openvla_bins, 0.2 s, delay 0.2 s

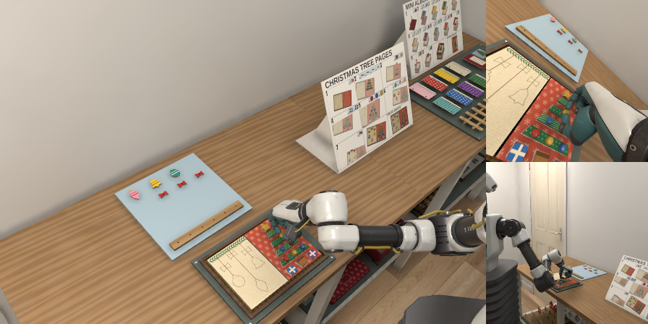R 103 194 1192, -6 72 69, -66 -54 51, 2, tips 18 34 107, 19 57 108, 6 44 66, -10 42 59, -21 41 53. Base. Camera 1008, 9 -70 -71

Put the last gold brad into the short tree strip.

127 129 128 128 128 128 0 128 128 128 128 128 128 128 128 128 128 128 128 128 128 128 128 128 128
